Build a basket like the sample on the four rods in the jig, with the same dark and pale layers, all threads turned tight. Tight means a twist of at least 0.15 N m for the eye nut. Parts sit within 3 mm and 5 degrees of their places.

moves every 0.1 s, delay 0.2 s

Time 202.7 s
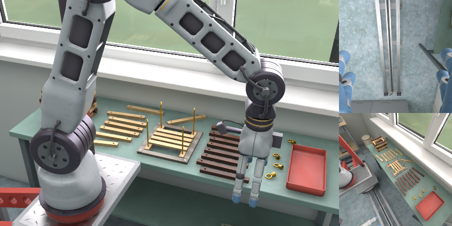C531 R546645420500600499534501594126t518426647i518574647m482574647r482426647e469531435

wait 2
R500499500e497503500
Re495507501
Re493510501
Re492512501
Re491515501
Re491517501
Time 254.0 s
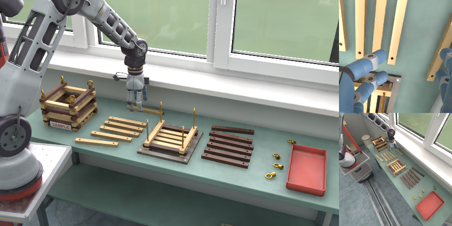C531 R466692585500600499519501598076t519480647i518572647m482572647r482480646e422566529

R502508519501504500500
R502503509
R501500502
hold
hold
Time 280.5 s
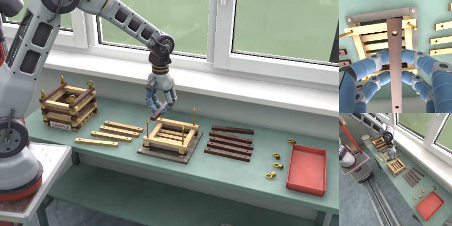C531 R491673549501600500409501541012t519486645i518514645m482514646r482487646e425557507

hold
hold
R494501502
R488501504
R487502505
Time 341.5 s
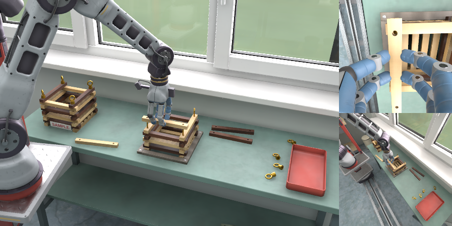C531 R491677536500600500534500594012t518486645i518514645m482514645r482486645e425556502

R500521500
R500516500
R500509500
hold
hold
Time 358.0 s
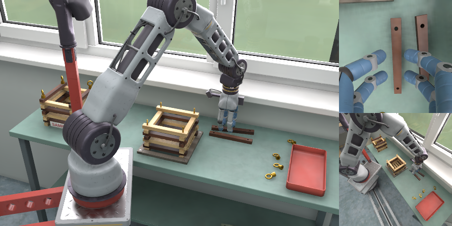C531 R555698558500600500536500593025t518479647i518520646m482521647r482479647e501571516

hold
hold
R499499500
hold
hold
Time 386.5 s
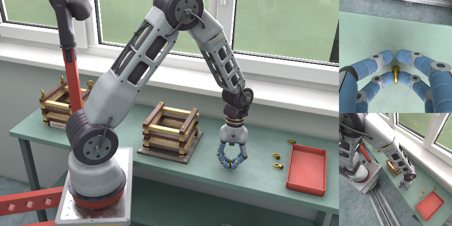C531 R553705511497599487402500520007t518488645i518511645m482511645r482490645e505565498

hold
Rm500494498r500505498
Ri500501500m500492496r500507496
Rm500489495r500509495
Rm500487494r500511494
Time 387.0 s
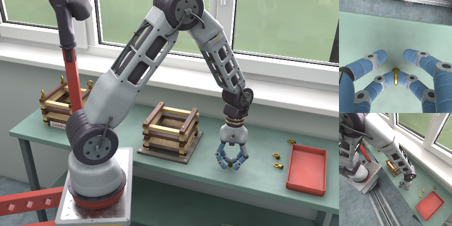C531 R553705511497599487402500520022t518481647i518519646m482505644r482495644e505565498

Rm500486492r500513493
Rm500484491r500516491
hold
hold
R500497500
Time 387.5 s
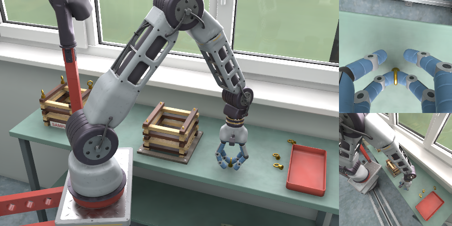C531 R553705511497599487402500520023t518481647i518520646m482505644r482495644e505565498

R500492500
R500484500
R498475501500498500500
R491463504500490500500
R482453507500480500500
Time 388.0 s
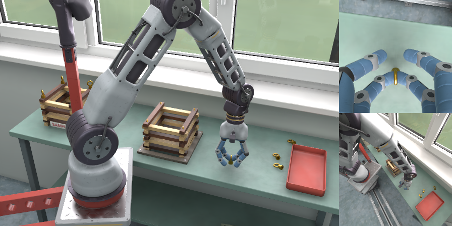C531 R553701511497599487402500520023t518481647i518520646m482505644r482495644e503564497

R473449510500474500500
R467451513500473500500
R461455515500474500500
R458459517500474500500
R452470519500473501500
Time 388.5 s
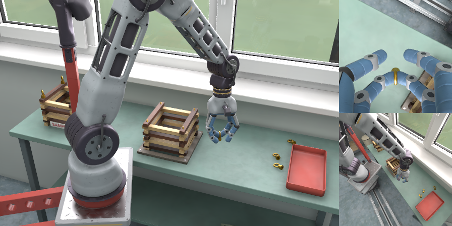C531 R541678516503599487402501482023t518481647i518520646m482505644r482495644e482551491

R448482521500473501500
R444493522500474501500
R443498523500474500500
R442501523500475501500
R442502523500476501500
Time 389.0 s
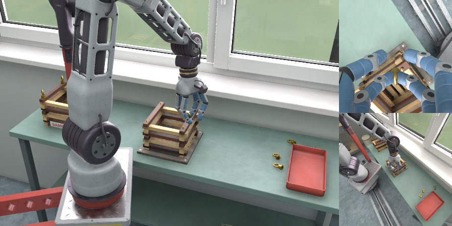C531 R516667526509599489420501440023t518481647i518520646m482505644r482495644e459544483

R442502523500477501500
R445502522500478501500
R458504517501484501500
R472506512501490501500
R486505506501495501500
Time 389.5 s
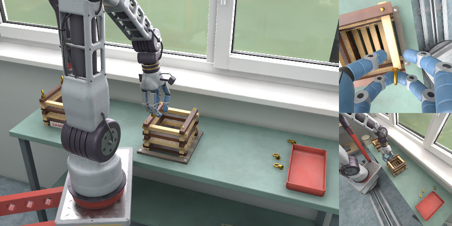C531 R487667537513599493451500413023t518481647i518520646m482505644r482495644e449543478

R495503503
R500501501500500501500
hold
hold
R504504498
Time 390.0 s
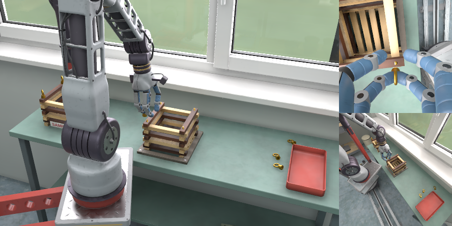C531 R482669539513599494456500410023t518481647i518520646m482505644r482495644e448543479

R508509496
R507510497
R503507499
R500505500
R499504500
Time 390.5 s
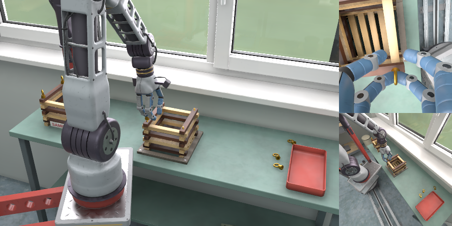C531 R485672538512599494456500410023t518481647i518520646m482505644r482495644e449543481

R498504501m500497498r500504498
R498503501m500495497r500506497
R499502501m500493496r500508496
Rm500490495r500510495
Rm500488494r500512494
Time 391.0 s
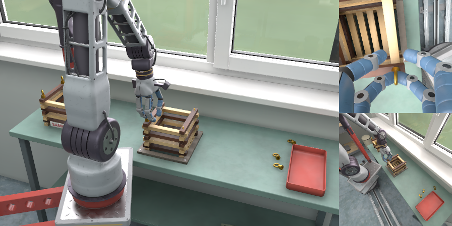C531 R484673539513599494456500410023t518481647i518520646m482505644r482495644e450543483

Rm500485492r500514493
hold
R498501499501513501500
R496502496502537502500
R495502494503556503500
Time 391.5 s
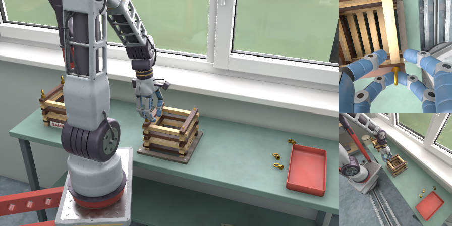C531 R484674539512599494456500410023t518481647i518520646m482506644r482495644e450543483

R493502494503563503500
R492502496504564503500
R491502498504565502500
R490502500504565500500m500495498r500504498
R490502503504564499500m500492497r500506498
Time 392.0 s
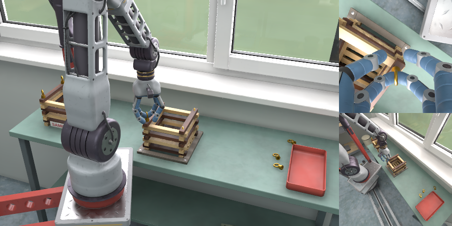C531 R480674536501600494401500486023t518481647i518520646m482506644r482495644e450543482

R491502505504563499500m500489496r500508497
R493501506503562499500m500487495r500510496
R494501508501562499500m500486494r500512495
R496501509500563500500m500485492r500514493
R498502510500564501500
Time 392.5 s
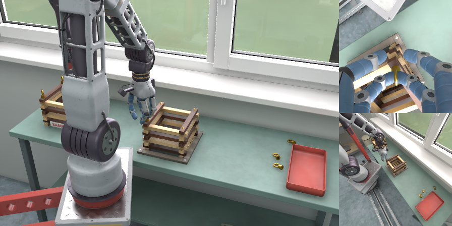C531 R476674538500600500442500582023t518481647i518520646m482505645r482495644e449543479

R501502510500565501500
R503502510500565501500m500497498r500503498
R505502509500564501500m500495496r500505497
R507502508500564500500m500493495r500507495
R508501506500564500500m500491494r500509494
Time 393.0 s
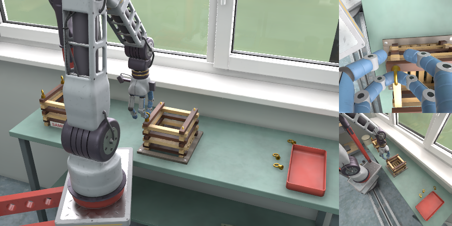C531 R476674543500600500548500588023t518481647i518520646m482505644r482495644e450543483

R509501504500564500500m500488493r500512494
R510501502500564501500m500486492r500514493
R510501500499564501500
R510501498499564501500
R509501496498564500500
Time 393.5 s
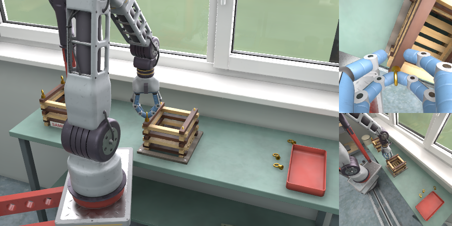C531 R480675545499600500600501496023t518481647i518520646m482505643r482495643e452544486

R508501494498563501500m500495499r500505499
R507501492499563501500m500492499r500507499
R505501490499564502500m500490498r500509499
R503501490499564502500m500489497r500511497
R500502490499563502500m500487495r500512495
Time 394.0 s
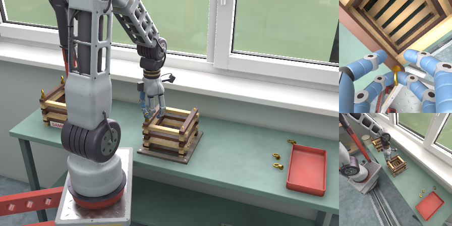C531 R484674543497600499540500409023t518481647i518520646m482505645r482495644e454544486

R499502491500552501500m500485492r500513492
R499502495500529500500
R499502499500510500500
hold
Rm500495496r500503497
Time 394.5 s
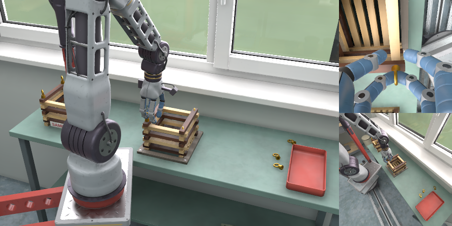C531 R484675539495600502461500408023t518481647i518520646m482505645r482496645e452543483

Rt500502500i500499500m500504501r500496502
Rt500504500i500496500r500495502
R500501501500497500500t500503499i500496499m500501501r500498501
R500499504500477499500t500503500i500496500m500511502r500489501
R501497507500454498500m500512502r500487502
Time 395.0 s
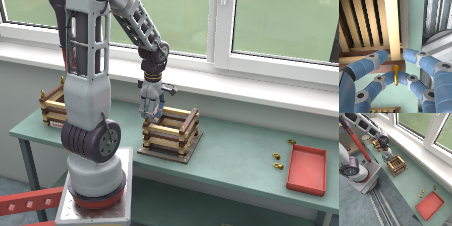C531 R484675539495600502461500408019t518483647i518518646m482507645r482494645e453543483

R500494510500439498500r500490502
R498491510500436498500m500503500r500497500
R495491509501436498500r500501500
R494492508502437498500m500498500
R492495506502437499500
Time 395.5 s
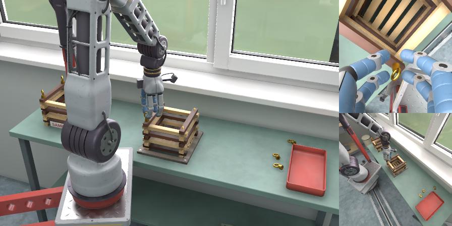C531 R484672543497600498544500410014t518485647i518515646m482517647r482483647e453544485

R491497505502436499500
R490498503501436499500m500499500r500501500
R490499501501437500500
R490500498501437500500
R491500496501437500500
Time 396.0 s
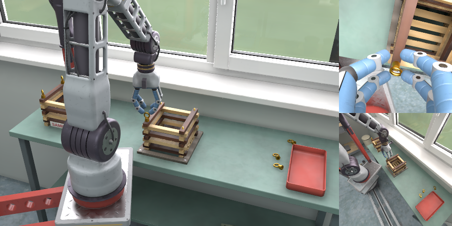C531 R480670545501600500600499500014t518485647i518515646m482516647r482484647e450543483

R492500494500436500500
R494500493500436500500
R495500491500436500500
R497500490500437500500
R500500490500437500500
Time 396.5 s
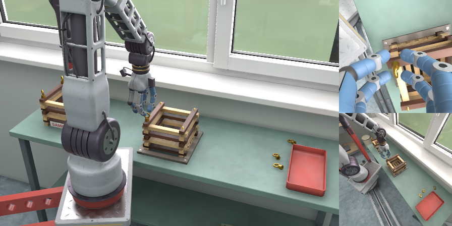C531 R476670543500600500544500590014t518485647i518515646m482515647r482485647e449543480

R502500490500437500500
R504500491500437500500
R505500492500438500500
R507500494498438501500
R508499496497437501500
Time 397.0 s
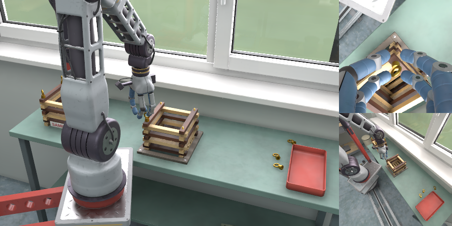C531 R476670538499600500440500580014t518485647i518515646m482515647r482485647e447543476

R510500498496437501500
R509499499496437500500
R509503502495436499500
R508505504496436498500
R507510506496437497500
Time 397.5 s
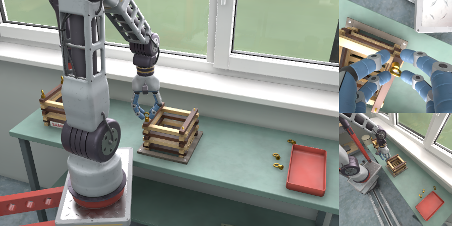C531 R480670536501600493401500483014t518485647i518515646m482515647r482485647e449543478

R506512506497438496500
R504510505498456497500
hold
R500500500500496499500
hold
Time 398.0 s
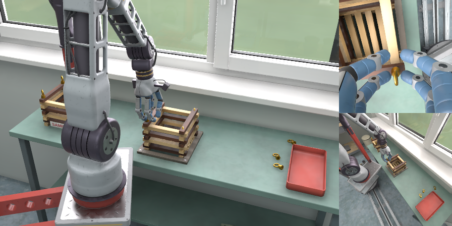C531 R484674539512599494456500410013t518485647i518515646m482515647r482485647e450543483

hold
Rt500495500i500505500m500487496r500513496
hold
hold
Rm500493498r500508497
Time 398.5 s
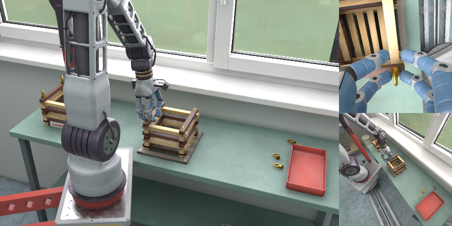C531 R484674539513599494457500410018t518483647i518517646m482510645r482490645e450543483

Rm500489496r500513495
Rm500486494r500515494
Rm500484492r500516492
Rr500517491
hold
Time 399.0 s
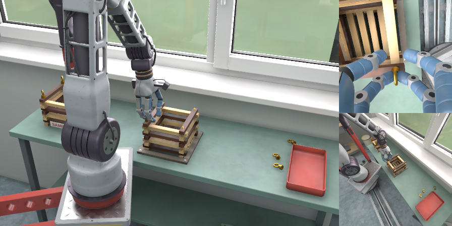C531 R484674539513599494457500410023t518480647i518520646m482508645r482492646e450543483

hold
R498501497501525502500
R496501494502550503500
R494501494503563503500
R492501495504563503500
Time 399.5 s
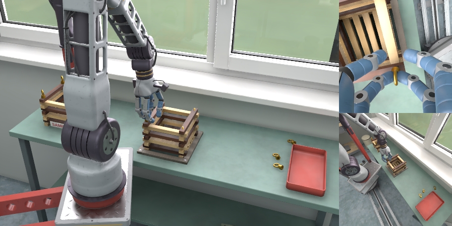C531 R483674538510599493438500421023t518480647i518520646m482508645r482492646e450543483

R491501497505563502500
R491501499504564501500
R491501501504564500500
R491501504504563499500
R492501505503562499500
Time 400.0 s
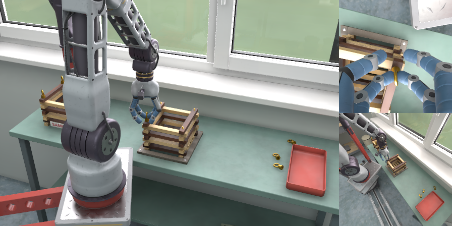C531 R479674536499600496402500520023t518480647i518520646m482508646r482492645e450543481

R493501507501561499500
R496501509500562500500
R497501510500563500500
R500501510500563500500
R502501510500563500500
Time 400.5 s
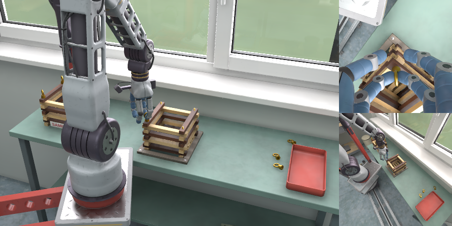C531 R475675539500600500473500596023t518480647i518520646m482509646r482493645e449543480

R504501509500564501500
R506501508500564501500
R508501506500564500500
R509501505499563500500
R509501503499563500500
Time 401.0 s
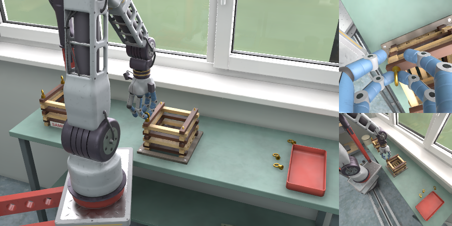C531 R477675544500600500574500567023t518480647i518520646m482509646r482493645e451543484

R510501501499564500500
R510501498499564500500
R510501496499564501500
R508501494499564501500
R507501493498563501500
